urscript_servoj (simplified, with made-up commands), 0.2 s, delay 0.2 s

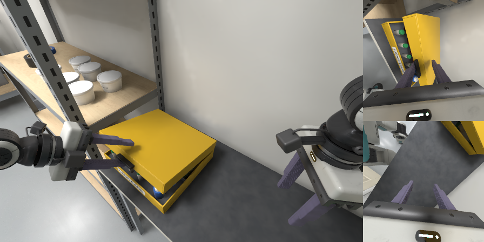R joints 95 60 -89 131 -85 92 -15, 338 -222 171, 0 0 -100, 100 -8 0, 69. L joints 44 77 -59 124 85 -32 -94, 468 186 147, 49 -62 -62, 51 -37 78, 56. Torso joints 376. Base. Head 3 41. Camera 154 4 553, 75 4 -66, 5 -100 0
right: servoj([1.6542, 1.0476, -1.5504, 2.2836, -1.4778, 1.6113, -0.2532])
right: rq_move(117)
left: servoj([0.7631, 1.3478, -1.0231, 2.1562, 1.4862, -0.5632, -1.6399])
left: rq_move(143)
set_torso([0.376])
set_base([0.000, 0.000, 0.0000])
set_head([0.0513, 0.7200])

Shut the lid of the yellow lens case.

left: servoj([0.6963, 1.3358, -1.0600, 2.1217, 1.4627, -0.4906, -1.6878])
left: rq_move(144)
set_base([0.000, 0.000, -0.0001])
set_head([0.0501, 0.7201])
